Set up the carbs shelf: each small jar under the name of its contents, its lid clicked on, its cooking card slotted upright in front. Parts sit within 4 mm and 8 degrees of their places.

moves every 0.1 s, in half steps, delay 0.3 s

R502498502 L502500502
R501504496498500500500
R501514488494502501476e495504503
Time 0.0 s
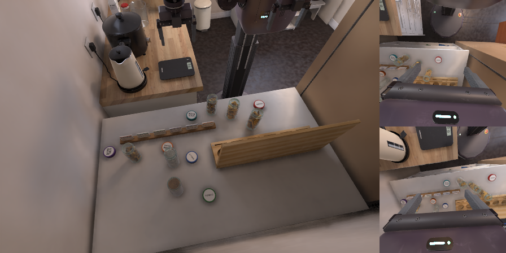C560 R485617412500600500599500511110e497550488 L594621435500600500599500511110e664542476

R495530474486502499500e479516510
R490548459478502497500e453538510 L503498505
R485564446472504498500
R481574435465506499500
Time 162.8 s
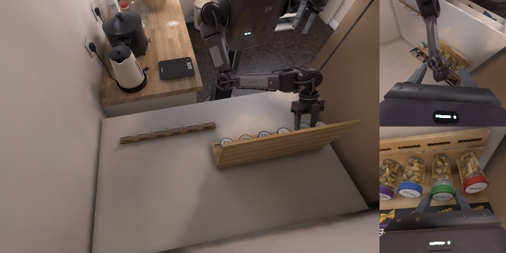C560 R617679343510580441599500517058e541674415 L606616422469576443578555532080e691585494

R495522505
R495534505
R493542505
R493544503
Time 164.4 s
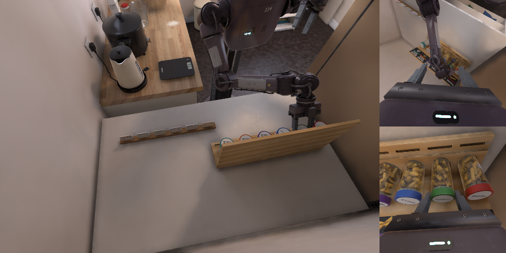C560 R617683343511580441598500517058e539675416 L606616422470576443578554531080e691585494

hold
hold
hold
hold
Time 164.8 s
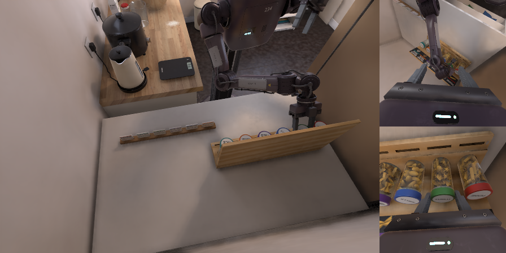C560 R617683343510580441598500517065e539675416 L606616422469576443578555532080e691585494

R496488511
R490472520
R470460516
R447456507
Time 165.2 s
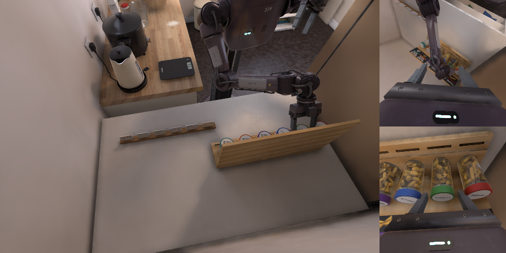C560 R617683343510580441598500517076e539675416 L606616422469576443578554532080e691585494

R422460492
R405466478498500500500e485520515
R396472472496498499500
R396478472496498499500
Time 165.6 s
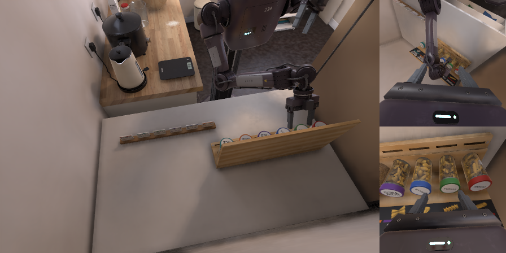C560 R609674345511580441598500518076e539677418 L606616422469576443578555531080e691585494

R395484474494500501500
R395488476492500500500
R392492477492500498500
R392496479492500498500
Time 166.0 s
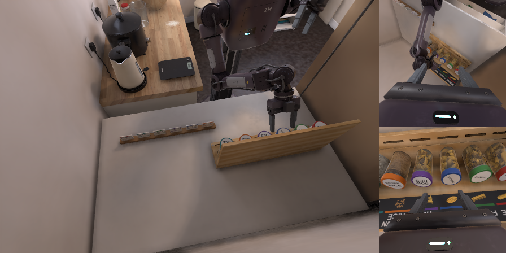C560 R586669339512578439598500519076e535682422 L606616422469576443578554532080e691585494

R394500481492502498500
R394502481492502498500
R393504483492500500500
R392506487492500500500
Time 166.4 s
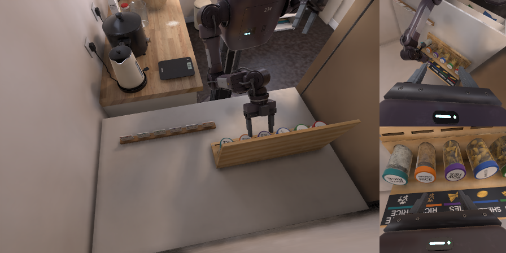C560 R562667333513574434598500519076e530687428 L606616422469576443578554531080e691585494

R394508490492502498500
R393510492492502498500
R391510495494502499500
R390512497494502501500
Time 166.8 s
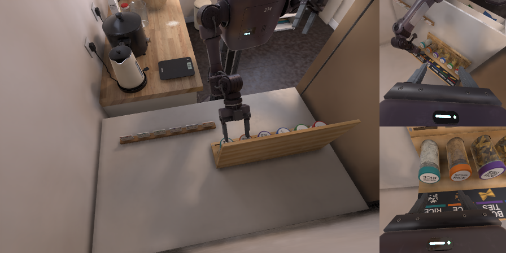C560 R539669329514570430598500519076e532689432 L606616422469576443578554532080e691585494

R391516501494500501500
R391516503
R392518508498502500500e503462449
R393520512
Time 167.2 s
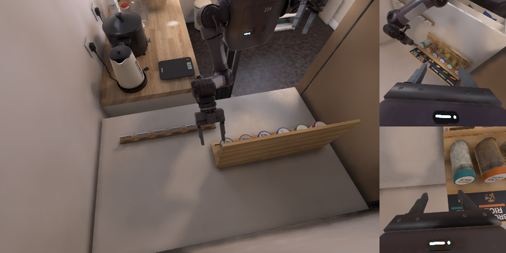C560 R515672327514566426598500519076e539686431 L606616422470576443578554532080e691585494

R393520514
R392520518500502500500
R393520522
R395522525502502500500
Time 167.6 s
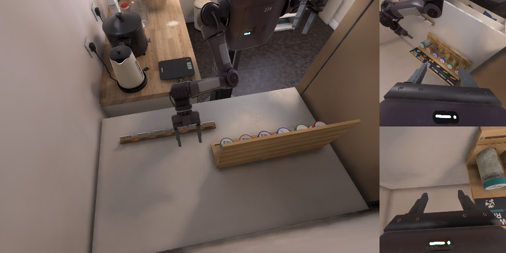C560 R491677329514565425598500519076e543677420 L606616422470576443578554532080e691585494

R398522529504502501500
R397522533506502501500
R398522536508502502500
R400522538508502502500
